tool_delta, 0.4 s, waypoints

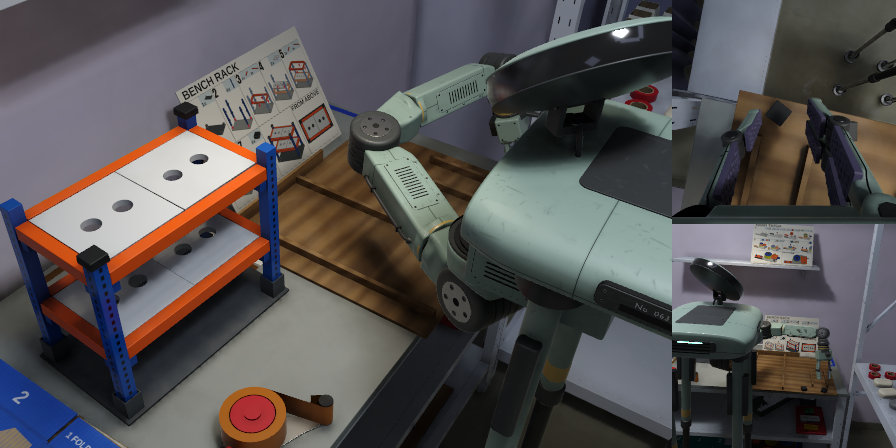R 440 937 1359, 34 93 -14, -37 0 -93, 50. Base. Camera 1043, 1 63 78, 100 -2 0

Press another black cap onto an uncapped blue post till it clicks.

R500502499500500500500 B500551500
